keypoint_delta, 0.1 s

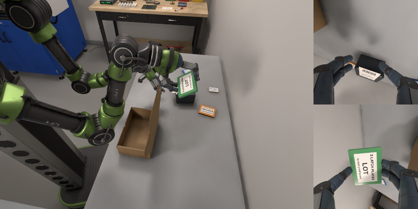R 101 371 429, 61 78 13, -80 60 11, 64, tips 0 -39 145, 12 42 146, -12 42 146. L 26 662 713, 58 79 -21, 0 25 97, 60, tips 0 39 145, 12 -38 146, -12 -38 146. Base. Camera 753, 0 75 66, 100 0 0

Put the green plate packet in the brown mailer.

R452508538475520525492496510t500518497i500483498m500483498 L500500500500501504500499496t500500500i500500500m500500500 B500500500
